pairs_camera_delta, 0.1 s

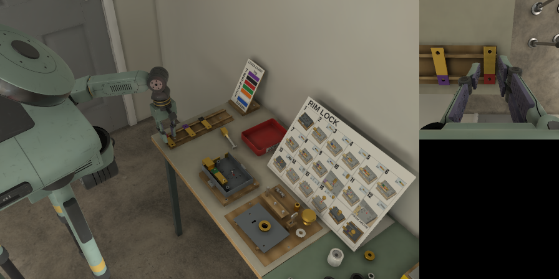R -159 -20 1501, 8 76 64, -83 40 -38, 30. Base. Camera 1106, -1 -70 -72

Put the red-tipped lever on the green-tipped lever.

position x=+0 y=+1 z=+2 | base forward=+0 left=+0 turn_left=+0.0
